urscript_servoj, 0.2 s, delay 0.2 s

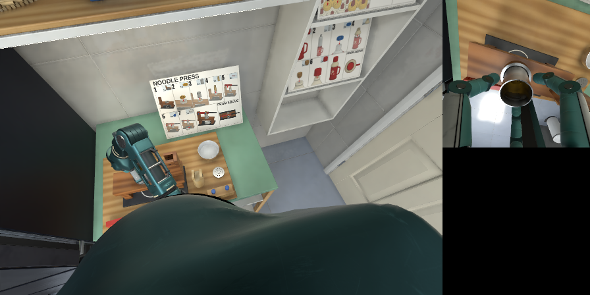R joints -8 18 102 31 -93 134, 494 116 202, 1 -1 -100, -46 -89 0, 68, tips 0 -42 152, 37 21 153, -37 21 153. Torso joints 832. Base. Camera 89 -30 890, 44 -22 -87, -45 -89 0
servoj([-0.1417, 0.3163, 1.7752, 0.5478, -1.6259, 2.3454])
rq_move(138)
set_thumb([0.000, -0.042, 0.152])
set_index([0.037, 0.021, 0.153])
set_middle([-0.037, 0.021, 0.153])
set_torso([0.832])
set_base([0.000, 0.000, 0.0000])

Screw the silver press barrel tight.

servoj([-0.1342, 0.3277, 1.7554, 0.5778, -1.6505, 2.3047])
rq_move(140)
set_thumb([0.000, -0.041, 0.153])
set_index([0.035, 0.020, 0.153])
set_middle([-0.035, 0.020, 0.153])
set_base([0.000, 0.000, 0.0003])
